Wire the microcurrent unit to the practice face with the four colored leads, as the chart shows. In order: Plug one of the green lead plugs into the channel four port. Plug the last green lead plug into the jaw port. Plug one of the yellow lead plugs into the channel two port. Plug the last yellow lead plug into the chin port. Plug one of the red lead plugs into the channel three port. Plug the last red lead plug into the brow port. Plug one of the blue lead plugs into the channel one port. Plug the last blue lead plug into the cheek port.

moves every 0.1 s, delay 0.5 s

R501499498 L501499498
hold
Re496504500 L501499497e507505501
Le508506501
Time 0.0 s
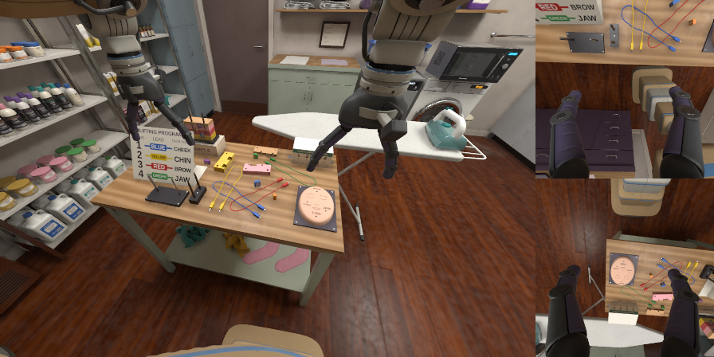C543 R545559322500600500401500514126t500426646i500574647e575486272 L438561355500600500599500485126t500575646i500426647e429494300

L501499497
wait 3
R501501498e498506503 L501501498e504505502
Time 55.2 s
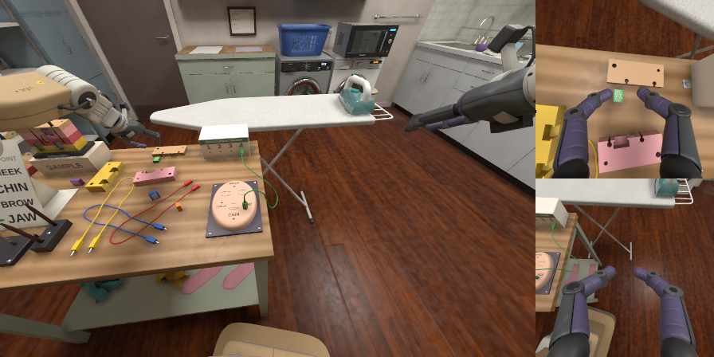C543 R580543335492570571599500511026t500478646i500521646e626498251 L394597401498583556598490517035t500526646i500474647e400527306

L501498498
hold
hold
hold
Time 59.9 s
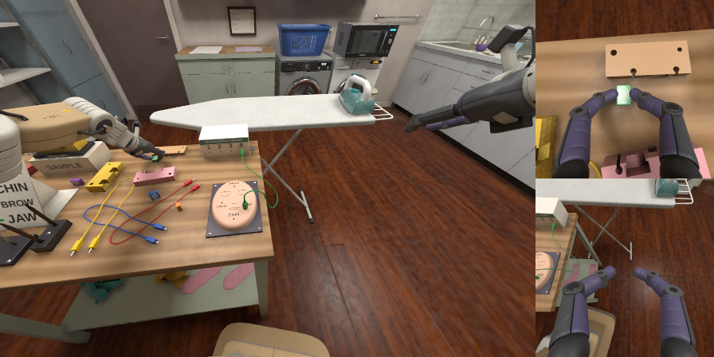C543 R580543335492570571599500511026t500478646i500521646e626498251 L393609400495582556600500509015t500515645i500483646e400536307

L533498452498487499500t500478489i500533482
L533498453498487500500t500475487i500537479
L533499452498487500500t500473485i500540476e511488505
L532499453498487500500e518485509
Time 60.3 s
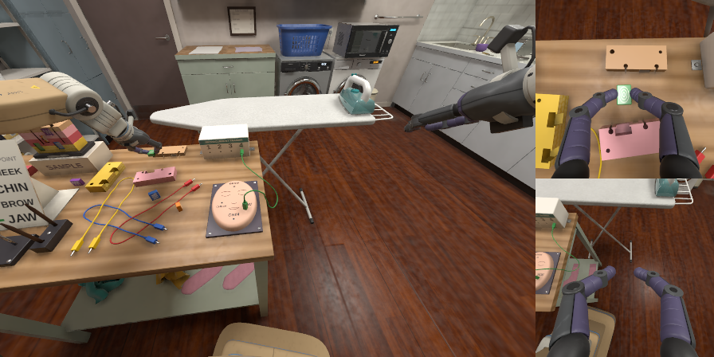C543 R580543335492570571599500511026t500478646i500521646e626498251 L399598391491583555599499516016t500516645i500483646e394526302

L533499452498487500500e525479511
L533499453498487500500e536472513
L533499452499487501500e548466513
L532499452499486501500e556464510
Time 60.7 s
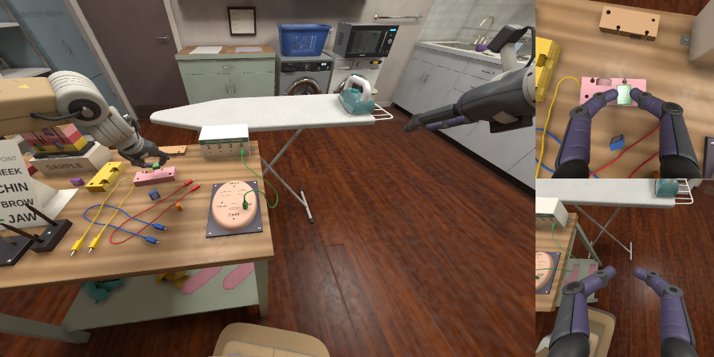C543 R580543335492570571599500511026t500478646i500521646e626498251 L412597372483585551594499534016t500515645i500483646e390524298

L532499451499486501500e564465506
L531499452500487501500e566472502
L531499452500487501500e567479498
L531500452500486501500e568484493
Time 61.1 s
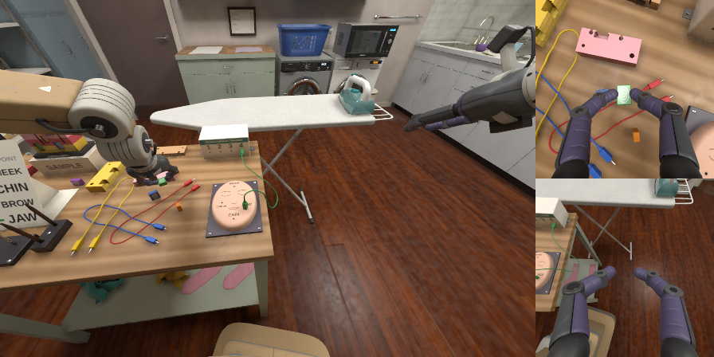C543 R580543335492570571599500511026t500478646i500521646e626498252 L425597353474585546587499550015t500515645i500483646e399515301

L529503453500487502500e564494492
L523517463500490501500e553512500
L515531475500493501500
L507531488
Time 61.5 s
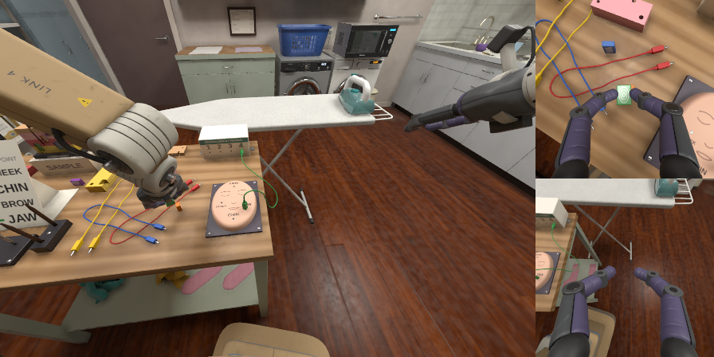C543 R580543335492570571599500511026t500478646i500521646e626498252 L438597333465584542576499565015t500515645i500483646e423501304

L502523495t500479489i500533482
L500514498t500479490
L499509498t500484493i500526488
Lt500488495i500519492
